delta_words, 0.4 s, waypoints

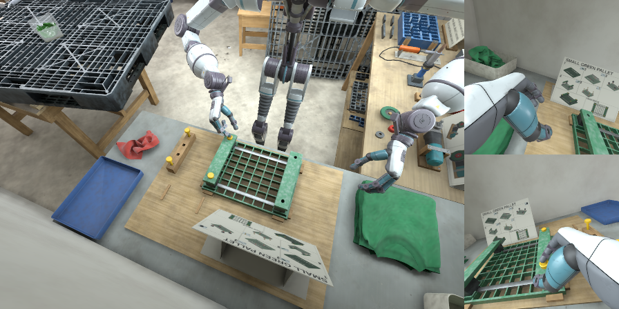R -42 815 643, 59 66 -47, -60 -3 -80, 19, tips 21 29 154, 23 84 155, 8 55 93. L 437 734 349, -70 71 -7, -10 -1 99, 60, tips 21 -18 153, 30 -98 155, 6 -99 155. Base. Camera 1726, -4 85 53, 100 5 0

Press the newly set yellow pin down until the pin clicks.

R left 5 near 9 tipaway 3 tipright 1 open 4t500500500i495509501m500500499 L left 1 near 2 open 1t500500500i500501500m500500500 B500500500
